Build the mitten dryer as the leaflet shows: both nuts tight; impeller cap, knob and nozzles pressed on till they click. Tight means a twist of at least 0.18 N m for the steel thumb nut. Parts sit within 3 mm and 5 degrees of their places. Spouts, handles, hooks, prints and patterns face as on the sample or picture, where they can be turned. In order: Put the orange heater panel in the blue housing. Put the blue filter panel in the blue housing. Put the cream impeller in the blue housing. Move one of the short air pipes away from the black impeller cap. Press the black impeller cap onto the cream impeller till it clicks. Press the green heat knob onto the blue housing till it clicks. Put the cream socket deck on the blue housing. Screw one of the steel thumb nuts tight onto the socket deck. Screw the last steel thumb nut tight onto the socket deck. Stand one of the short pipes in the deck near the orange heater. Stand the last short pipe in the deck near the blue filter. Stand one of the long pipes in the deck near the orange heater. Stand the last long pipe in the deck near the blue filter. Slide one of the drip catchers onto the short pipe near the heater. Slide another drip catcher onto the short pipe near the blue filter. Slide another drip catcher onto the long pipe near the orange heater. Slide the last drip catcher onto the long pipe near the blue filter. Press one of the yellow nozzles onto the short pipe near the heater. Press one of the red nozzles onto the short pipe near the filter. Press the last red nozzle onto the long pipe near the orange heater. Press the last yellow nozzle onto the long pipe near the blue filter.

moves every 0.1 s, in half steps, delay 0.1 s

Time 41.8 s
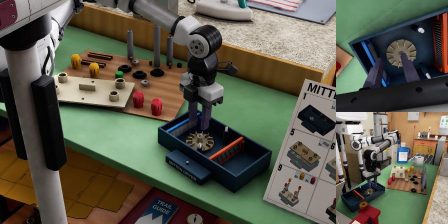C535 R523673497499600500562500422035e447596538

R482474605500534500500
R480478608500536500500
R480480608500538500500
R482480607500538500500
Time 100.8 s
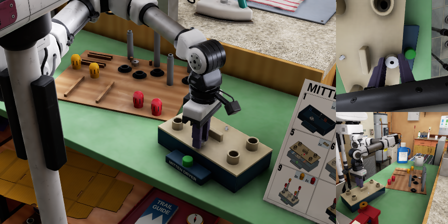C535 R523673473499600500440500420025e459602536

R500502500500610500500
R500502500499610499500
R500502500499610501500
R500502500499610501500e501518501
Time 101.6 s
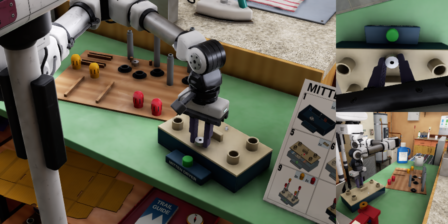C535 R523673473499600500420499560025e459608537

R500502500500610500500e503518500
R500502500500610500500
R500502500499608501500
R500502500499608501500
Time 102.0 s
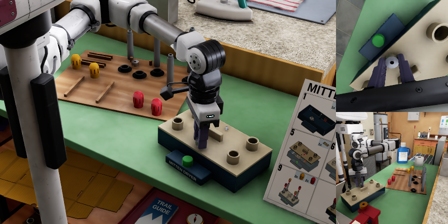C535 R523673473499600500486500599025e459611537

R501502499500610500500
R501502499500602500500e503512500
R500502500500566500500
hold
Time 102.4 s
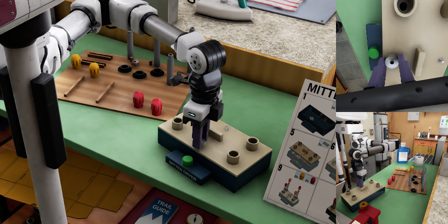C535 R523673473499600500556500583025e460612537

hold
R501502499500500500500
hold
R501502499499500499511
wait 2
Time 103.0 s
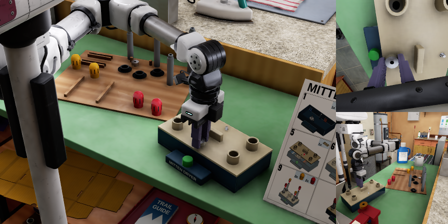C535 R523673473499600500560500580025e459613537

hold
hold
hold
hold
hold
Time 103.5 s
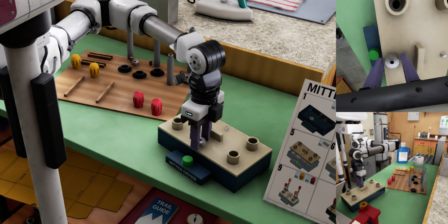C535 R523673473499600500560501580036e459613537

R499500501500492500500
R499500501500452500500
R500500500500410500500
R500500500500388500500
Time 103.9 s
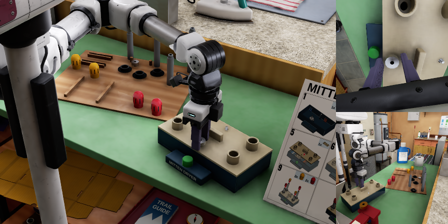C535 R523673473499600500541500591036e459613537

R500500500500384500500
R500498500499384501500
R500498500499384501500
R500500500500384500500
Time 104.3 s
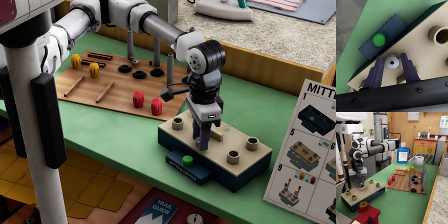C535 R523673473499600500461500592036e459611537

R500500500501384501500
R500500500501382501500
R500500500500382500500
R500500500501384499500
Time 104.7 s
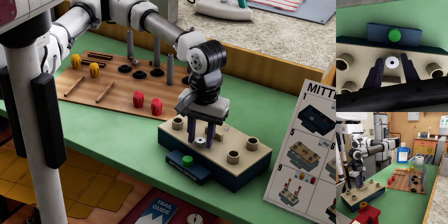C535 R523673473498600500405498532036e460609537

R500500500500384500500
R500500500500384500500
R499500501500384500500
R500500500500384500500e497476497
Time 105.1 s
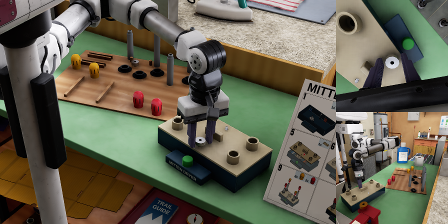C535 R523673473499600500412499452036e460606537

R500500500500382500500
R500498500501382501500
R500498500500384500500
R500500500501384499500
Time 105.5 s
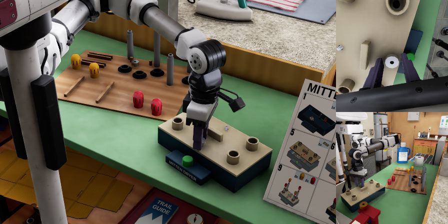C535 R523673473498600500477499403036e459602536

R500500500500384500500
R500500500500384500500
R500500500500382500500
R500500500501382501500
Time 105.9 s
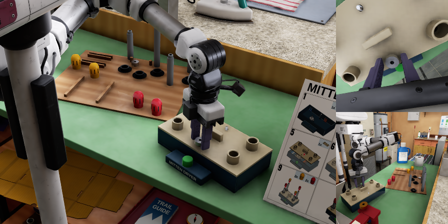C535 R523673473499600500556500417036e459598535

R500500500501384501500
R500500500500384500500
R500498500500384500500
R499498501500384500500
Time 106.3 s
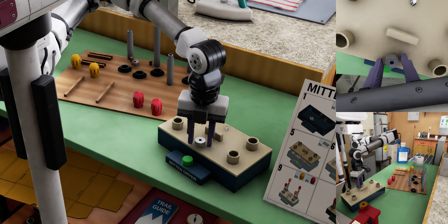C535 R523673473499600500599501487036e460593534

R500500500501392501500
R500500500500430500500
R501500499500472500500
hold
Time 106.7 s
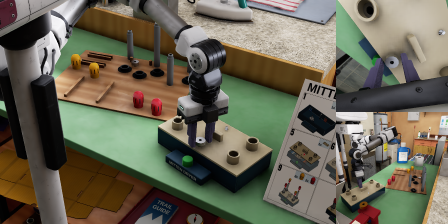C535 R523673473499600500588501547036e460589532

R500500500
R500500500500500500465
hold
hold
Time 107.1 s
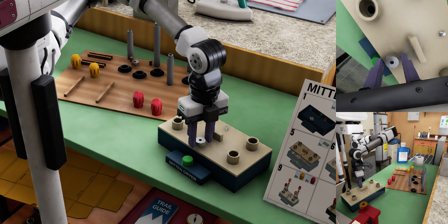C535 R523673473499600500588501548034e460588532

hold
R500500500500508500500
R500500500500544500500
R500500500500584500500e496522510
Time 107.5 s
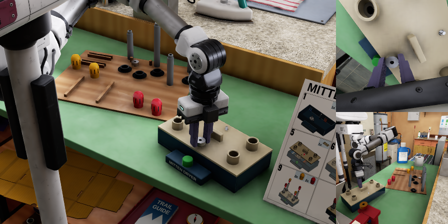C535 R523673473499600500590501543025e460589532

R500500500500606500500
R500500500500610500500
R500500500500610500500
R500500500499608499500
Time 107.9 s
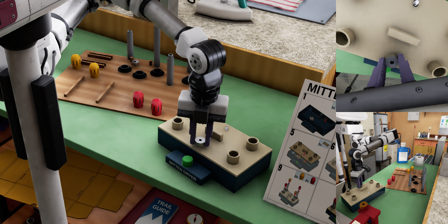C535 R523673473499600500596501471025e460593534

R500500500497608500500e498528509
R500500500500610500500
R500500500500610500500
R500500500500610500500
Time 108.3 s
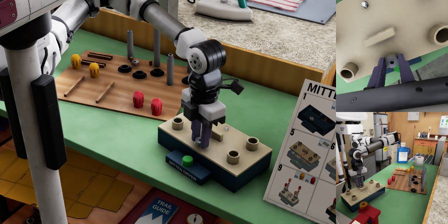C535 R523673473499600500547501412025e460598535

R500500500499610501500e496522507
R500500500499610501500
R500500500500610500500
R500500500499610499500
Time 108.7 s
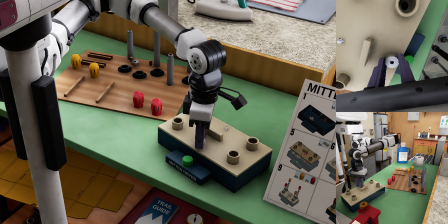C535 R523673473499600500471500404025e460601536

R500500500497610500500
R500500500499610501500
R500500500499610501500e499518504
R500500500499610501500
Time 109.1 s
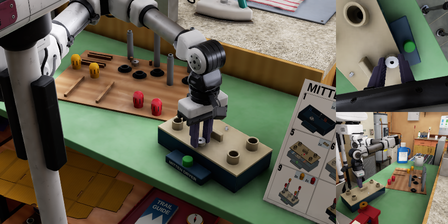C535 R523673473499600500412499453025e459604536

R500500500499610501500
R500500500499610501500
R500500500499610501500
R500500500499610501500e501518501
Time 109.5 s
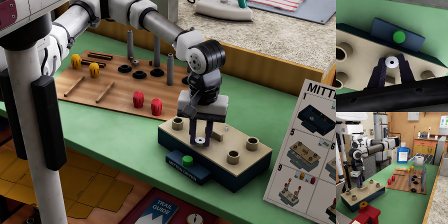C535 R523673473499600500404499529025e459607537

R500500500500610500500
R500500500500610500500
R500500500500610500500
R500500500500610500500
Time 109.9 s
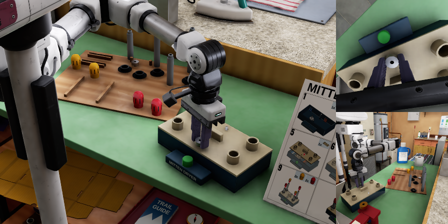C535 R523673473499600500453500588025e459610537

R500500500500610500500
R500500500500610500500e503518500
R500500500500610500500
R500500500500602500500
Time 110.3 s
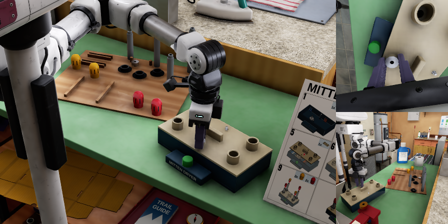C535 R523673473499600500530500596025e459612537

R500500500500566500500
R500500500500526500500
hold
hold
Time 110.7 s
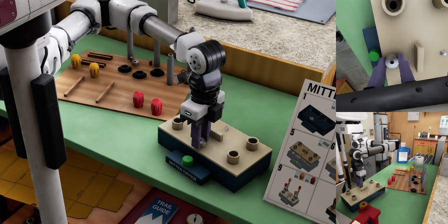C535 R523673473499600500564501577025e459613537

R500500500500500500510
hold
hold
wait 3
R500500500500492500500
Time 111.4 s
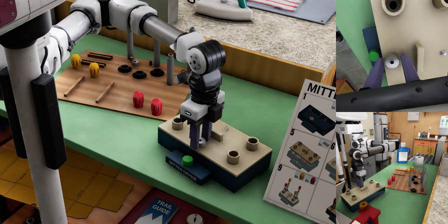C535 R523673473499600500564501577035e459613537

R500500500500456500500
R500500500500418500500
R500500500500396500500
R500500500500390500500
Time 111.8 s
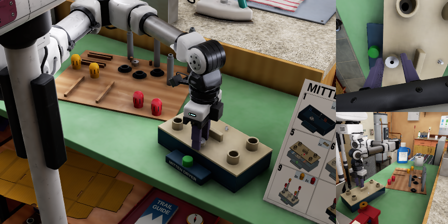C535 R523673473499600500539500592035e459612537

R499500499500390500500
R499500499500390500500
R500500500500390500500
R500500500500390500500
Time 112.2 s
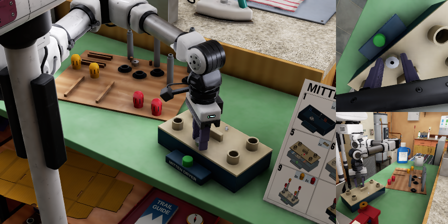C535 R522673473499600500462499593035e459610537

R500500500500390500500
R500500500500390500500
R500500500500390500500
R500500500500390500500
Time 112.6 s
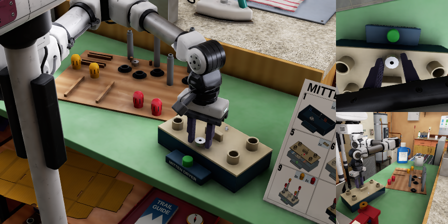C535 R522673473499600500408499539035e459608537

R500500500500390500500
R500500500500390500500
R500500500500390500500
R500500500500390500500
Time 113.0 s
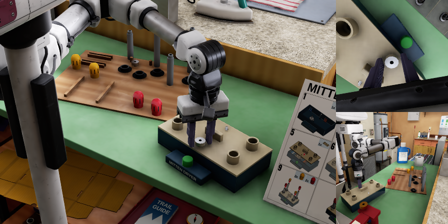C535 R522673473499600500408499462035e459606537

R500500500500390500500
R500500500501390501500
R500500500501392501500
R500500500500392500500
